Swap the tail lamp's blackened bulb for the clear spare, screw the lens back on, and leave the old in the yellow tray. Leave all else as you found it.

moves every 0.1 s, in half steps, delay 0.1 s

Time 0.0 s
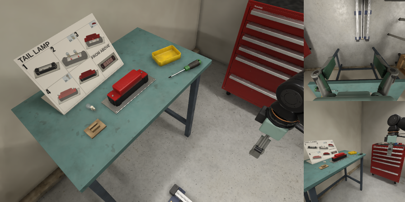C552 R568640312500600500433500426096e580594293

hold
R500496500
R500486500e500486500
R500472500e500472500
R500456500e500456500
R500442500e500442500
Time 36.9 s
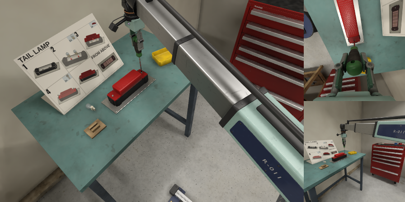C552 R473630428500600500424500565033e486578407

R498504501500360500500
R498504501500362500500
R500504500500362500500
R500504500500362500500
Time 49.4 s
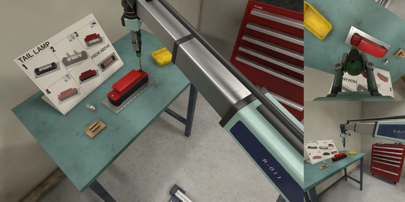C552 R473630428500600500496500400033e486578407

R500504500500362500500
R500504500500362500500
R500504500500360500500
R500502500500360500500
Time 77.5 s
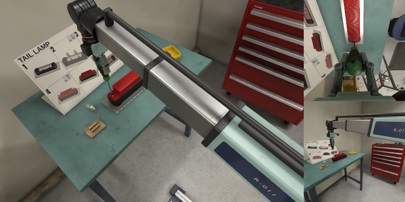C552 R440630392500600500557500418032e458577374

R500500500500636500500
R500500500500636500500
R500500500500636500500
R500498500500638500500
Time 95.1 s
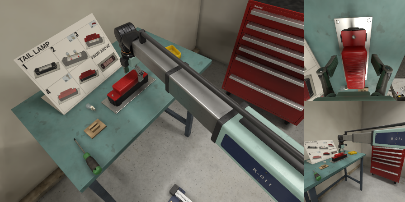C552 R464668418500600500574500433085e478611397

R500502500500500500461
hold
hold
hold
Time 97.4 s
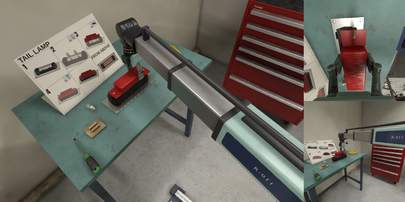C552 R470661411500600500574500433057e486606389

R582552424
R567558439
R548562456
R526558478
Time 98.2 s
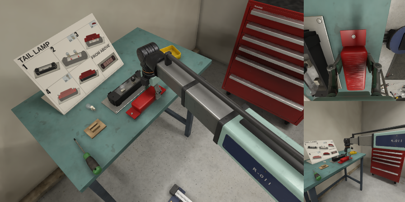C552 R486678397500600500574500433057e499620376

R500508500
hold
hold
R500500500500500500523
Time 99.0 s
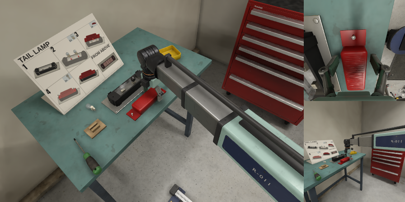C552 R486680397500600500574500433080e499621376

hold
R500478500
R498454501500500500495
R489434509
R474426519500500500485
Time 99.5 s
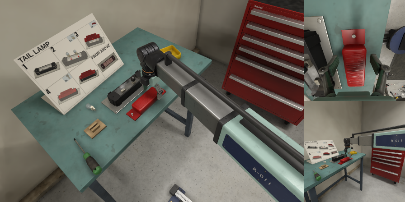C552 R485672398500600500574500433071e499616377

R458424535
R444424546500500500490
R433438554
R426456561500500500490
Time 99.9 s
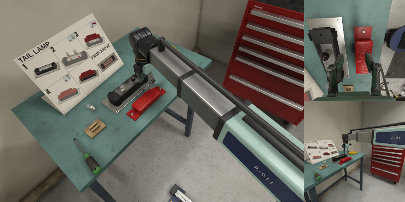C552 R477661405500600500574500433055e491605384

R419486566
R420506567
R441514549
hold
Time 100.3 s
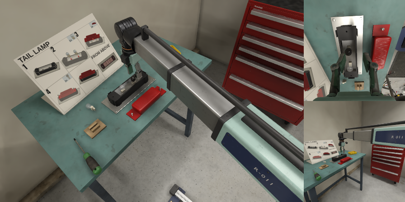C552 R464660416500600500574500433046e478604395

R492502506
hold
hold
R500518500
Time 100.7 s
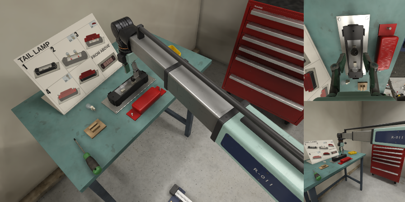C552 R463660416500600500574500433046e477604396

R500536500
R500552500
R500552500
R500534500
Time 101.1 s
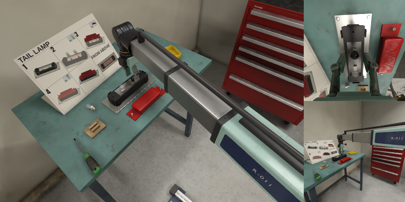C552 R463668416500600500574500433046e477611396

hold
hold
R500502500500500500468
hold
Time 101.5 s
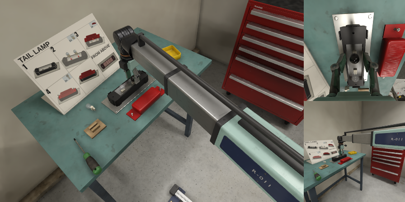C552 R463670416500600500574500433046e477613396

hold
hold
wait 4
R500492500
R500484500
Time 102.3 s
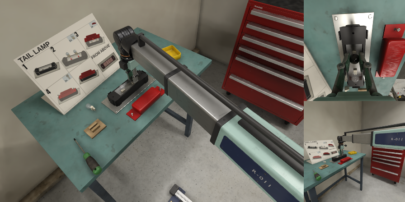C552 R463670416500600500574500433023e477613396

R500470500
R502460503
R511456512501502497500
R523454528501504494500
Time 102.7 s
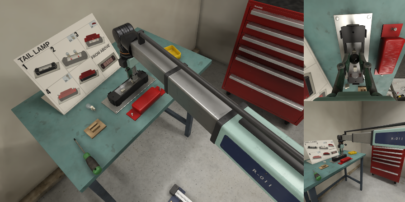C552 R463665417500600500574500433023e477607396

R548466554505510489500
R567484580509514484500
R581496597511518481500
R587500603513518480500
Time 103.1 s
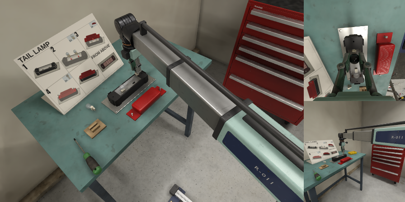C552 R471660426506600503570498429023e482604405

R587500603514518481500
R590500603514518481500
R587502603516518480500
R587506603516518480500
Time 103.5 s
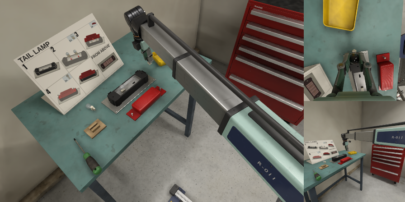C552 R488660446520598510560496420023e489605419

R585516599517518482500
R584528598517518482500
R582542594517518482500
R574548590518516483500
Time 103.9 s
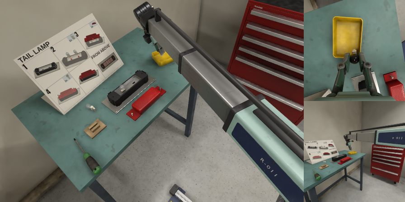C552 R501663461530594515552497415023e495611432

R553538561511512488500
hold
R507504507
hold
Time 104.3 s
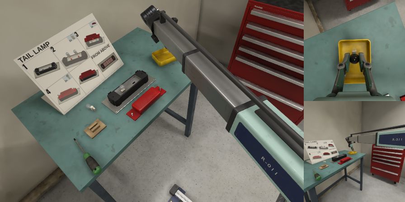C552 R509669471537591519546499411023e498616438

hold
R500510500500500500504
R499520498500500500508
R498528501
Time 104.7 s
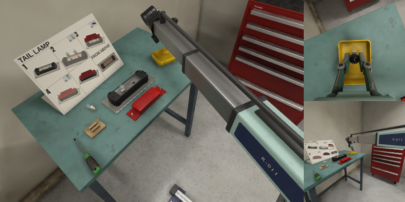C552 R509671471538591519546499411024e498617438

R497528499501500502500
R491522497497500507500
R486514493494500513500
R482510491491500518500
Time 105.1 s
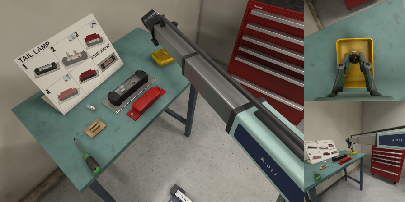C552 R508674471535592518546500411024e498620438

R481512489488500522500
R482514491488500522500
R482516491488500522500
R484518491490500521500
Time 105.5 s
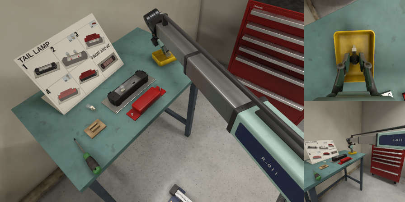C552 R505676469523597512546500411024e501620439

R486520493490500521500
R487520494490500521500
R489520495489500519500
R493514497493498514500
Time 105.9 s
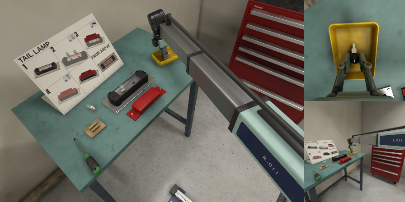C552 R503679468511599506546500411024e505622441

hold
hold
R499504498498500501500
hold
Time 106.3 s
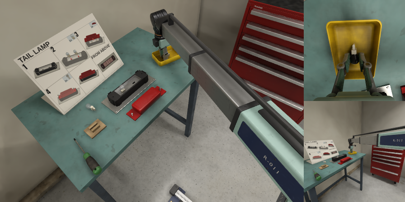C552 R502680468507600504547500412024e507622442

hold
R500504500500500500516
hold
hold
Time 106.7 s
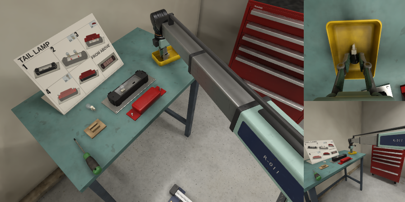C552 R502680468507600504547500412040e507622442

hold
hold
hold
R500474500
R494450499500502500500
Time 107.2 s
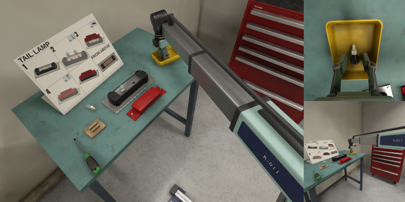C552 R502678468507600504547500411040e507622442

R471440486500508500500
R440452468500516500500
R410470452501522502500
R390478443501528502500
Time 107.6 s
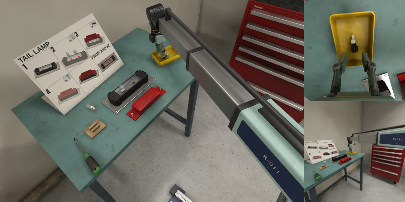C552 R494671463507600504540501408040e500614438

R381482437501530504500
R378484435501532504500
R379486434501530504500
R381486433499530503500
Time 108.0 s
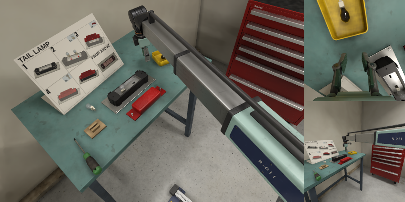C552 R474668452506600503522502403040e482611429

R384488430499530503500
R386492427501532504503
R390494422501532504500
R394498417501532504500
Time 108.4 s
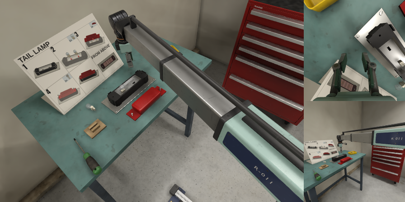C552 R454666440504600503504502400043e465609418

R398500412498530504500
R403504408498530504500
R409508402498530504500
R413512397499532503500
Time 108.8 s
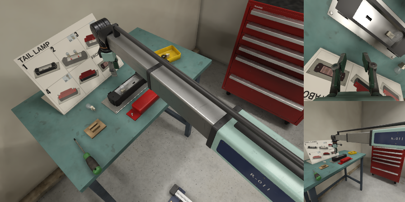C552 R435667422503600501483502401043e451610404

R416514392499532503500
R418516391499530503500
R420518390499530503500
R421518389499530503500
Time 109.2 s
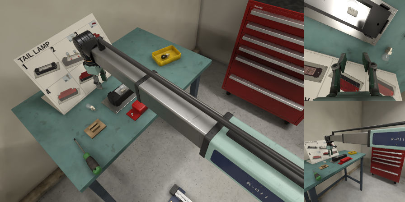C552 R422669406502600501467501406043e439612387

R420518387498532504500
R426518393498530504500
R447512424
R475506462498510501500
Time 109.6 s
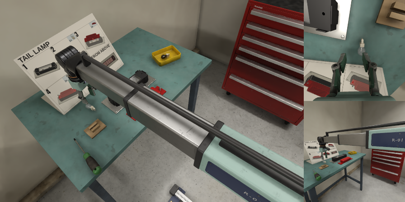C552 R410672388500600500452500413043e429615372

R493500490
hold
hold
R500512500
R501524502
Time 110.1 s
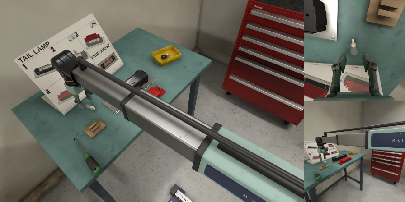C552 R409672386500600500450500413043e429615371

R503532501
R503534501
R502534499
R502532499
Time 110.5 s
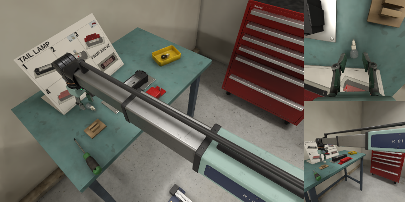C552 R409677386500600500450500413043e429620371

R502522499
hold
hold
R500500500500500500473
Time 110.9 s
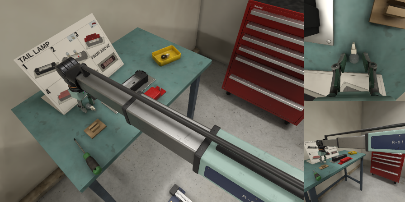C552 R410681386500600500450500413043e429623371

hold
hold
hold
hold
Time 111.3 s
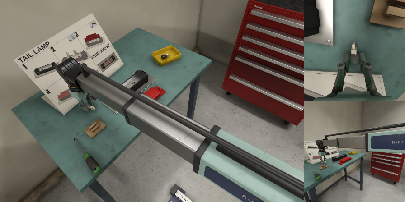C552 R410681386500600500450500413023e429623371

hold
hold
R500500500500500500504
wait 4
R500496500
R500492500500494500500
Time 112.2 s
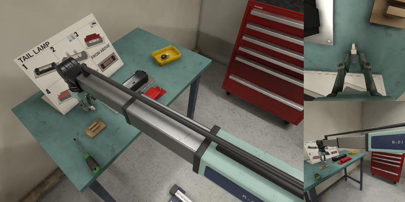C552 R410681386500600500450500413023e429623371

R500492500500462500500
R500494500500426500500
R500498500500400500500
R500500500501390502500
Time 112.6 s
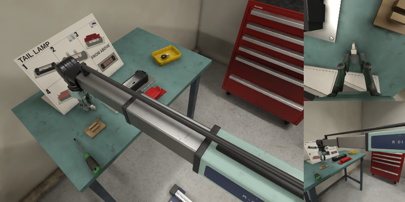C552 R410680386500600500475500403023e429622371

R500500500501386502500
R500500500500386500500
R500500500500386500500
R498500501500392500500
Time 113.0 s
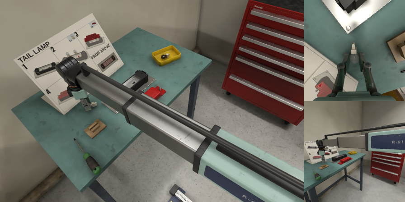C552 R410680386500600500540500408023e429622371

R500504500500424500500
R500508500500460500500
R500508500
hold
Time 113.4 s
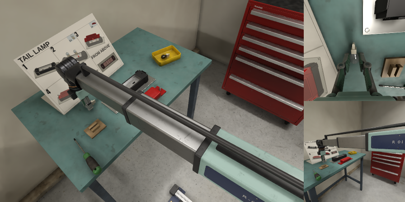C552 R410681386500600500574500433023e429622371

R500502500
hold
hold
R500500500500500500521
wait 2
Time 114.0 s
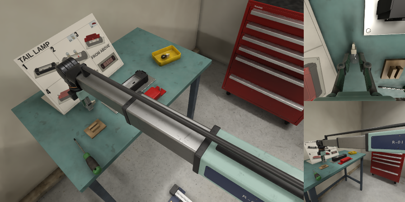C552 R410681386500600500574500433025e429623371

hold
hold
hold
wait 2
R499496498516500487500
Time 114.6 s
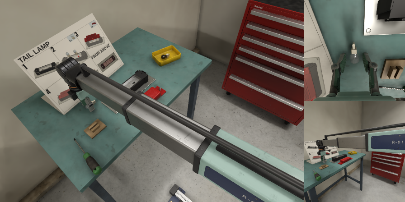C552 R410681386500600500574500433044e429623371

R499494498530500473500
R498492497542500462500
R499494498546500460500
R499496498546498460500
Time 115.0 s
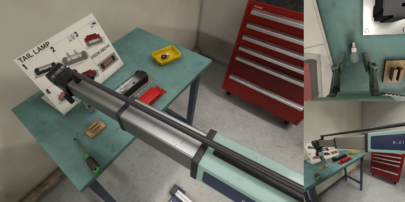C552 R410680386518596519574500433044e420624361

R496496498546498460500
R496498498547500459500
R496498498547500459500
R498498497546500457500
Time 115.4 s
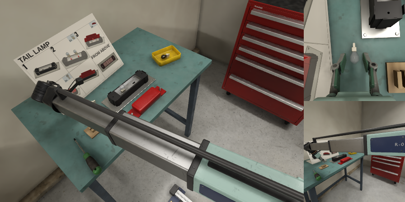C552 R409680386539581544575501434044e408631348

R499500498544500459500
R499502498546500460500
R498506497542500462500
R498506497530500473500
